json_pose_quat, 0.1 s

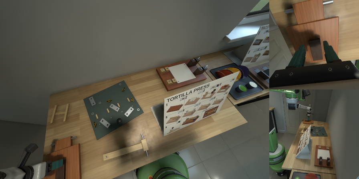R 492 582 76, 0 0 -100, 1 -100 0, 52. Base. Head -17 63. Camera 502 177 618, 43 -13 -89, -29 -96 0
{"arm": {"position": [0.492, 0.582, 0.076], "rotation": [0.002, 1.000, 0.005, 0.002], "gripper": 0.052}, "base": [0.000, 0.000, 0.000], "head": [-0.299, 1.100]}

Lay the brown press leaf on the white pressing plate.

{"arm": {"position": [0.492, 0.582, 0.073], "rotation": [0.001, 1.000, 0.005, 0.001]}, "head": [-0.298, 1.100]}
